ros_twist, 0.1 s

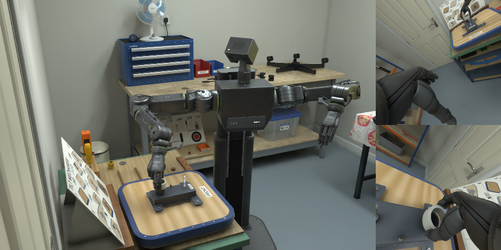R 466 -448 155, 0 -2 -100, 97 -26 0, 49, tips 13 9 105, 20 70 105, 5 71 105, -9 35 47, -18 35 42. L 431 251 292, 0 0 -100, -71 70 0, 81, tips 13 10 103, 18 -89 104, 3 -90 105, -11 -90 102, -24 -88 86. Base. Camera 1708 -471 890, -93 10 -36, 12 99 -1

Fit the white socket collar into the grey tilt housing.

right_twist: {linear: {x: 0.001, y: 0.000, z: -0.031}, angular: {x: 0.00, y: 0.00, z: 0.00}}
right_gripper: {position: 0.034}
right_thumb: {thumb_x: 0.000, thumb_y: 0.000, thumb_z: 0.000}
right_index: {index_x: 0.000, index_y: 0.000, index_z: 0.000}
right_middle: {middle_x: 0.000, middle_y: 0.000, middle_z: 0.000}
right_ring: {ring_x: 0.000, ring_y: 0.000, ring_z: 0.000}
right_little: {little_x: 0.000, little_y: 0.000, little_z: 0.000}
left_twist: {linear: {x: 0.000, y: 0.000, z: 0.000}, angular: {x: 0.00, y: 0.00, z: 0.00}}
left_gripper: {position: 0.081}
left_thumb: {thumb_x: 0.000, thumb_y: 0.000, thumb_z: 0.000}
left_index: {index_x: 0.000, index_y: 0.000, index_z: 0.000}
left_middle: {middle_x: 0.000, middle_y: 0.000, middle_z: 0.000}
left_ring: {ring_x: 0.000, ring_y: 0.000, ring_z: 0.000}
left_little: {little_x: 0.000, little_y: 0.000, little_z: 0.000}
cmd_vel: {linear: {x: 0.000, y: 0.000}, angular: {z: 0.00}}
